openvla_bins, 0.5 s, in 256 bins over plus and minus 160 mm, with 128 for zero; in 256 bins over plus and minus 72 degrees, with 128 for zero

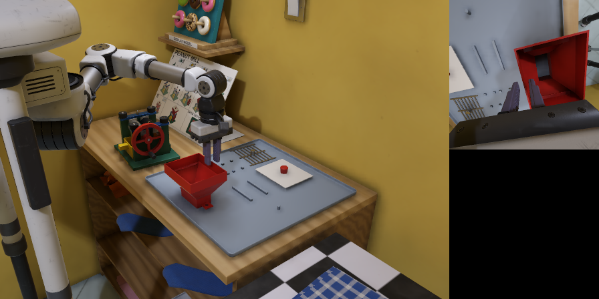R -36 27 1207, 0 89 45, -81 26 -53, 20. Base. Camera 693, 1 -89 -46

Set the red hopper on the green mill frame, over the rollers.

128 138 133 128 128 128 46 128 128 128
